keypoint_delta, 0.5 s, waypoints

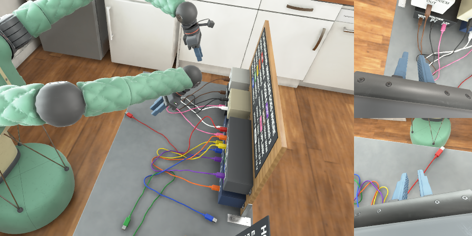R -30 786 786, -64 75 -17, -25 0 97, 22. L 160 689 1050, 39 92 -6, -16 0 -99, 22. Camera 902, 6 72 69, 100 -8 0

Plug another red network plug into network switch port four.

R447530476480500599532500596 L499501499503499502503498502
